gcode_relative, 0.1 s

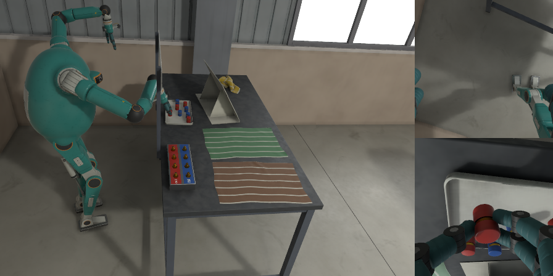R 538 -219 67, 41 -7 -91, 18 98 1, 15, tips 0 -16 144, 12 17 146, -12 17 146. L 373 485 266, 13 0 -99, 0 -100 0, 126, tips 0 75 145, 12 -74 147, -12 -74 147. Base. Camera -115 -1816 1060, 42 71 -56, 89 -45 9

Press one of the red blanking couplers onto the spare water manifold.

T1 G91 G1 X0.0 Y0.0 Z0.0 A0.0 B0.0 C0.0 S0.2
T1 M100 (index) 0.0 -1.9 -0.6
